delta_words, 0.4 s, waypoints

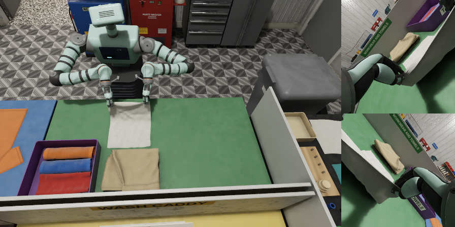R -316 1010 772, 1 98 -21, 20 -21 -96, 0, tips 14 35 103, 18 46 105, 3 47 104. L -104 1010 801, 1 98 -22, 1 22 98, 0, tips 14 -35 103, 18 -47 106, 4 -44 105. Base. Camera 1953, 4 81 58, 100 -5 0

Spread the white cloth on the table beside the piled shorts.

R left 1 down 22 away 25 tipaway 5 open 1t500507497i499494498m500499500 L left 2 down 22 away 25 tipaway 6 tipleft 1t500491497i499508497m501503498 B500500500
